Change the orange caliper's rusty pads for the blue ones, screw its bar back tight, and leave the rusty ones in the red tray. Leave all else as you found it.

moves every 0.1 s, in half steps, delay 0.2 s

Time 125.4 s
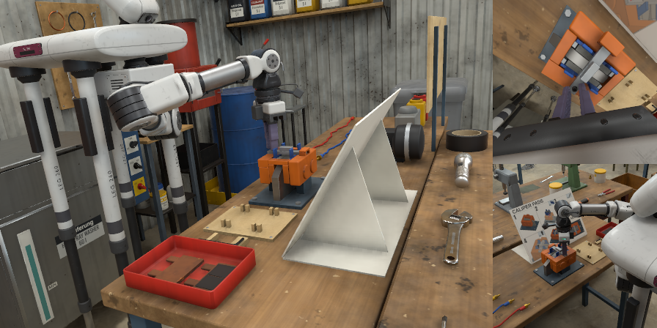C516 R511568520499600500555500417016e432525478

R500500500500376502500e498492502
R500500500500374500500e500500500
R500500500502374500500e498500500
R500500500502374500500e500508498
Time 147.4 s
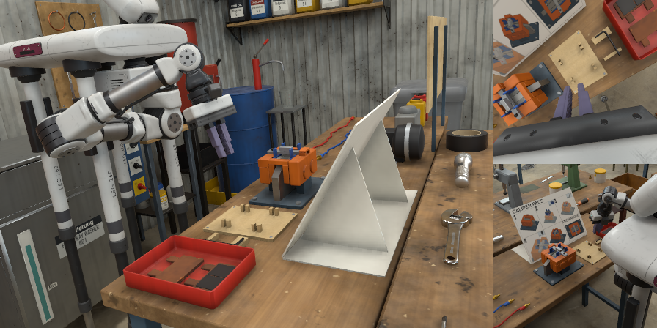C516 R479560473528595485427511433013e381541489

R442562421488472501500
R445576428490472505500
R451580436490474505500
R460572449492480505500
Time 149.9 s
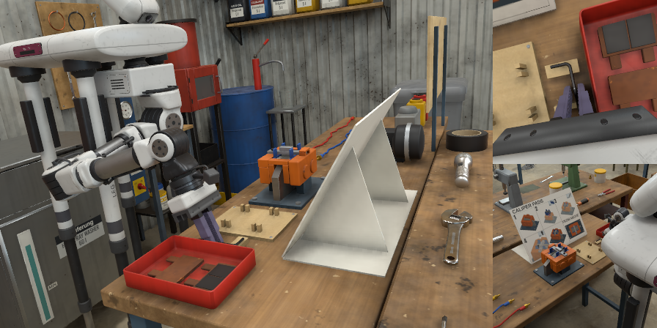C516 R474598443531593482452500412013e378567493

hold
hold
hold
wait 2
R500494500
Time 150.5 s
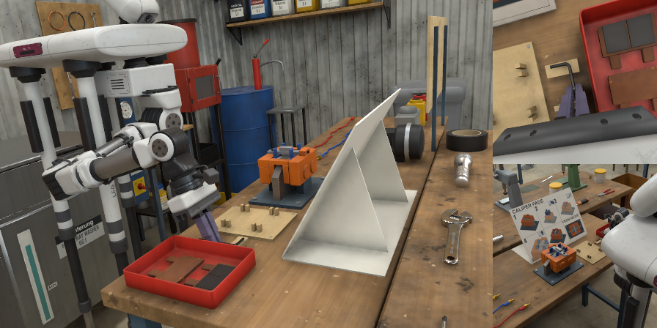C516 R474598443531593482452500412005e378567493

R500474500
R500448500502500498500e505482492
R502422500505498492500
R506404504505490486500
R513396519499468486500
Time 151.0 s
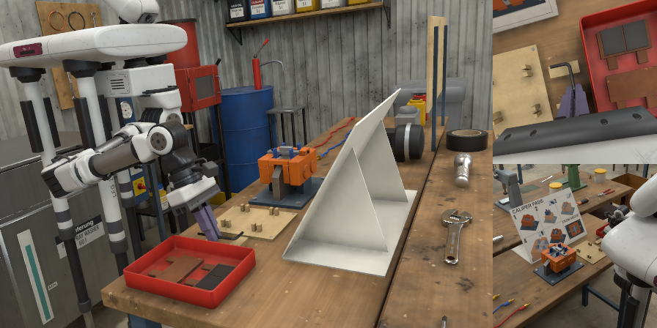C516 R474591443532593483452501412005e379563492

R522400532491448487500
R529424542485434485500
R533450547484428479500
R535468549480426472500
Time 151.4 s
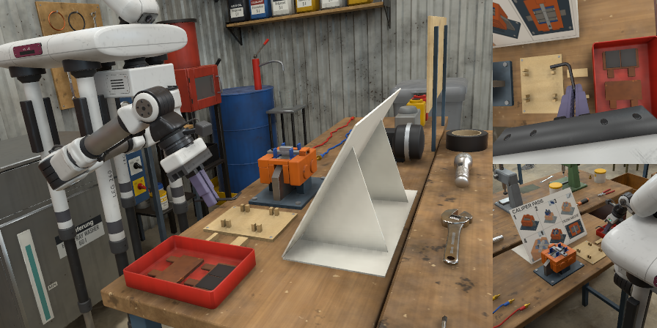C516 R477570447544589491476502403005e380558490

R536474551478428466500
R540476559477430464500
R543478565475434462500
R547476570471436458500
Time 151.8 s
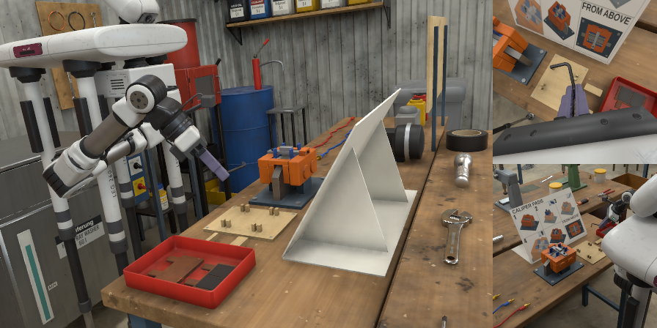C516 R484563458562578507526487404005e382568491

R547476572467440455500
R547476574465442453500
R547476574464446449500
R547474574462450447500
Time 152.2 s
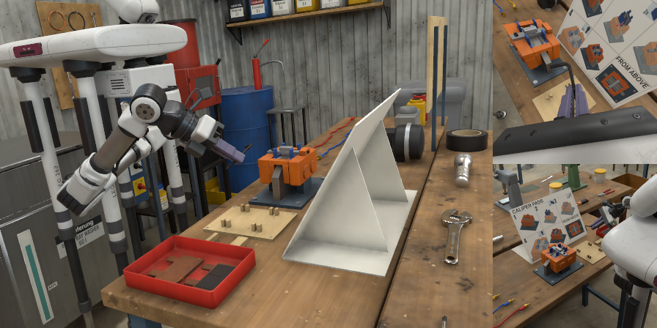C516 R494558472577560523556456430005e389582492

R545474571462454445500
R545474571460458443500
R545476571458464439500
R543474571459468437500
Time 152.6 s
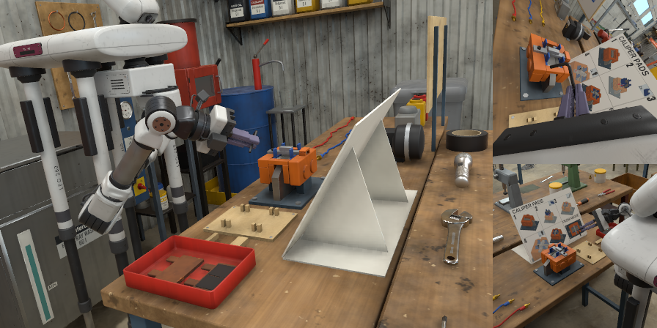C516 R503553487585537538550420467005e399597496

R539476569462472439500
R532482556476480448500
R525494542493486461500
R518518529500492478500
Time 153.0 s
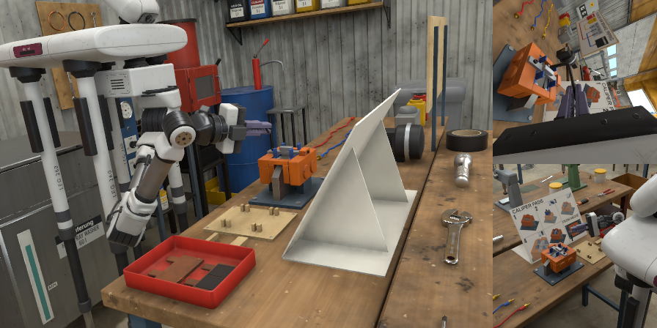C516 R511548502586511551514401499005e412611503

R514540523
R509550515
R504550504
R500534500
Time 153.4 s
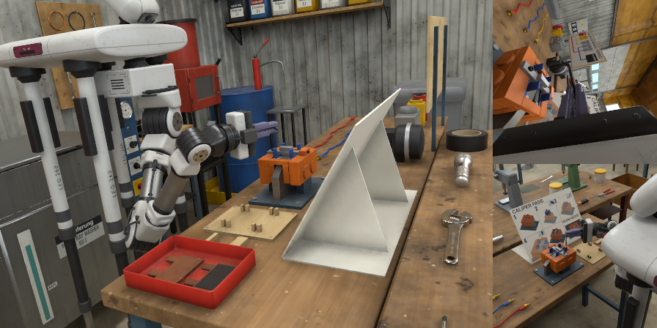C516 R515552508584500554500400501005e416620512

hold
hold
hold
hold
